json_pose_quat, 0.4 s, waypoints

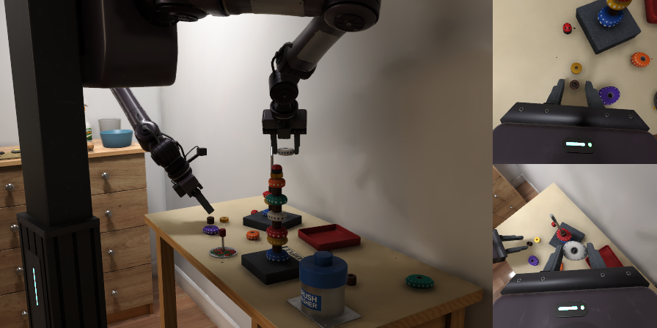R 467 -116 1002, 44 36 -82, 63 -77 0, 46. L 371 112 813, 51 -24 -83, -43 -90 0, 40. Base. Camera -467 -968 1214, 67 72 -20, 73 -68 -2
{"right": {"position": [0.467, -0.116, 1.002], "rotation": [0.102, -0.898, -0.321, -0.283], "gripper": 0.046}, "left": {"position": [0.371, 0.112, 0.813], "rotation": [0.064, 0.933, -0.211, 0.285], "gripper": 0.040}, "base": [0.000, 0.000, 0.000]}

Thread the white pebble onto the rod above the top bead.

{"right": {"position": [0.472, -0.073, 1.041], "rotation": [0.066, -0.931, -0.208, -0.294], "gripper": 0.037}, "left": {"position": [0.372, 0.112, 0.813], "rotation": [0.066, 0.932, -0.210, 0.288]}}
